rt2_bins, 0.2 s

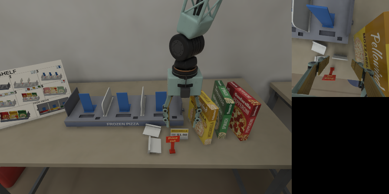R 416 -408 103, 0 0 -100, -100 -1 0, 97. Base. Camera 494 153 625, 10 -82 -57, -100 -8 -6

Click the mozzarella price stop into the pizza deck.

0 128 128 122 127 128 128 114 128 128 128
